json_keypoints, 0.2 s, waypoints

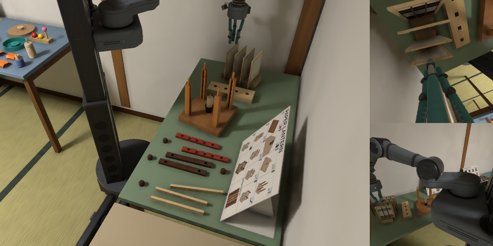R 667 131 221, -1 0 -100, -32 -95 1, 25. Base. Camera 46 -1245 999, 18 70 -69, 97 -24 0
{"arm": {"points": [668.2, 131.4, 341.3, 673.8, 152.7, 221.1, 659.4, 109.6, 221.4]}, "base": [0.0, 0.0, 0.000]}

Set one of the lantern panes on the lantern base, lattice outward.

{"arm": {"points": [667.4, 128.4, 336.3, 674.3, 150.5, 216.4, 660.0, 107.4, 216.2]}, "base": [-0.4, -0.5, 0.000]}
